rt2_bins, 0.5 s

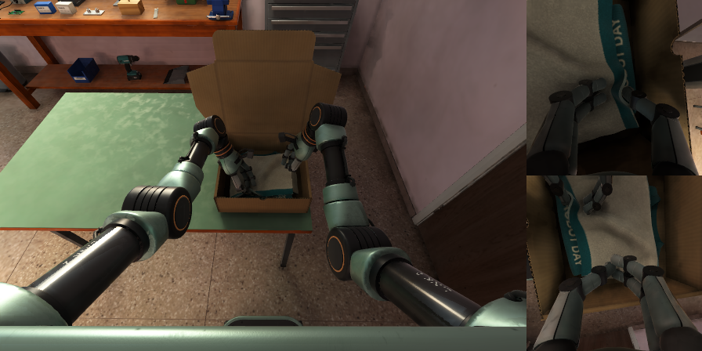R 612 -80 122, 14 34 -93, 99 -6 12, 0, tips 0 -7 144, 12 3 146, -12 3 146. L 562 50 56, -29 -45 -84, -96 15 25, 21, tips 0 20 146, 12 -19 147, -12 -19 147. Base. Head 0 54. Camera 128 0 732, 58 0 -81, 0 -100 0

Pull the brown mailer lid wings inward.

0 128 128 128 128 128 128 255 128 128 128 128 128 128 128 128 128 132 132 142 133 117 134 212 128 128 128 128 128 128 128 128 128 128 128 128 128 128
